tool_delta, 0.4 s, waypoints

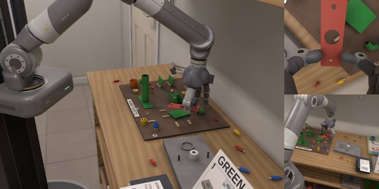R 193 580 1015, -5 100 -2, 46 4 89, 33, tips 0 -30 158, 30 95 176, 0 26 160, -30 95 176. Camera 675, 0 46 89, 100 0 0

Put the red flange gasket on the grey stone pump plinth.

R485439482497497567485t500506498i500500500m500492497r500500500
